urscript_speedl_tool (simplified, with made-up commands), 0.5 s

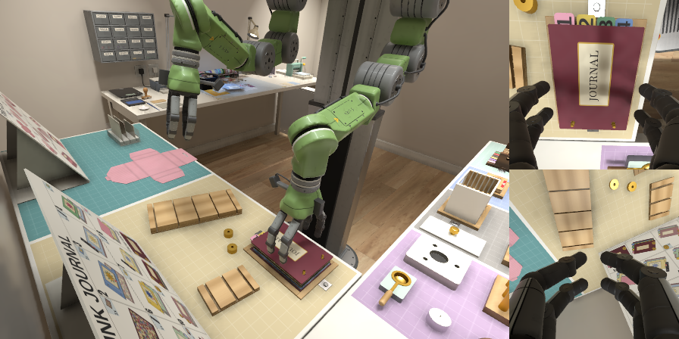R -166 258 615, -13 97 -21, 36 -15 -92, 15, tips 19 -16 147, 18 16 147, -18 16 147, -18 -16 146. L 116 453 479, 0 100 0, 73 0 68, 105, tips 18 61 146, 18 -61 147, -18 -61 147, -18 61 147. Base. Camera 518, 2 49 87, 100 -5 0

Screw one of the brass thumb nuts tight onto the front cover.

right: speedl(in_tool([-0.001, -0.001, 0.000, 0.00, 0.00, 0.00]), a=5)
right: rq_move(224)
right: set_thumb([0.000, 0.000, 0.000])
right: set_index([0.000, 0.000, 0.000])
right: set_middle([0.000, 0.000, 0.000])
right: set_ring([0.000, 0.000, 0.000])
left: speedl(in_tool([0.231, -0.012, -0.019, 0.01, 0.00, -0.30]), a=5)
left: rq_move(110)
left: set_thumb([0.000, -0.022, 0.000])
left: set_index([0.000, 0.038, 0.000])
left: set_middle([0.000, 0.039, 0.000])
left: set_ring([0.000, -0.039, 0.000])
set_base([0.000, 0.000, 0.000])
